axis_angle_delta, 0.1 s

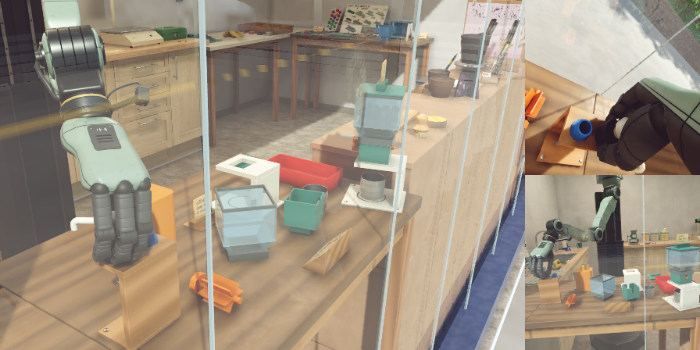R 599 -498 152, -6 -9 -99, 86 -52 -1, 35, tips 20 28 149, 28 82 150, 5 82 150, -16 76 146. Camera 1003 -984 490, -35 86 -37, 92 38 1

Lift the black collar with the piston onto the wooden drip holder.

position: 0.0 0.0 0.0; gripper: 2.0; thumb: 0.0 1.6 -0.4; index: -0.1 -1.0 -0.3; middle: 0.1 -0.6 -0.2
